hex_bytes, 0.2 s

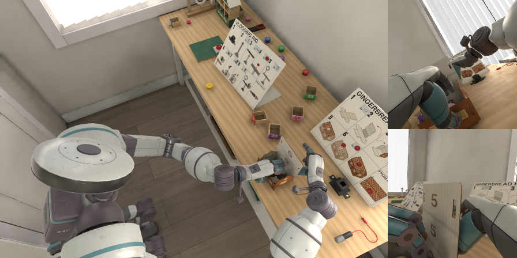R 376 1070 479, -23 73 64, 52 -46 72, 77, tips 19 -8 153, 21 125 154, 9 54 93. L 262 1080 411, 59 79 14, -74 60 -30, 60, tips 21 -15 153, 30 -96 155, 6 -96 154. Base. Camera 1915, -7 85 52, 100 9 0

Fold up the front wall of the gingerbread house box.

7FC8048018008008004CA80F7F47F38008008008008008007FD7F28148008008009FA80A7F3803800800800800800800800800800
